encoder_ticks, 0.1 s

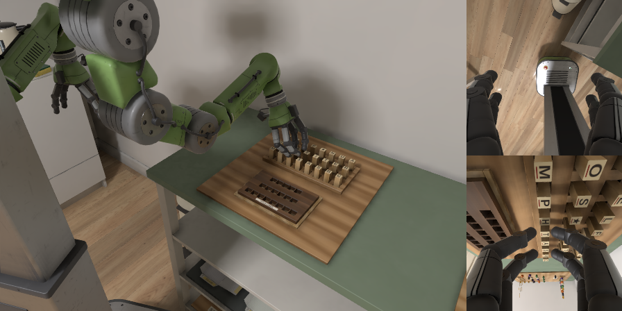R joints 23 4 37 64 103 130 127, 446 -489 85, -20 -44 -87, 91 -42 0, 19, tips 18 -18 146, 18 18 146, -18 18 146, -18 -18 146. L joints -10 -57 96 78 107 162 -153, 359 148 192, 0 0 -100, 0 -100 0, 126, tips 18 74 147, 18 -74 147, -18 -74 147, -18 74 147. Torso joints 787. Base. Camera -405 -518 665, 79 21 -58, 24 -97 -2
2315,2094,2469,2774,3219,3530,3493,19,18,-18,146,18,18,146,-18,18,146,-18,-18,146,1934,1405,3143,2936,3268,3896,310,126,18,74,147,18,-74,147,-18,-74,147,-18,74,147,787,0,0,2048

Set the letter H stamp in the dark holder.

2314,2100,2442,2775,3242,3499,3525,20,18,-18,147,18,18,146,-18,18,146,-18,-18,146,1934,1404,3143,2936,3268,3896,310,126,18,74,147,18,-74,147,-18,-74,147,-18,74,147,787,0,0,2048
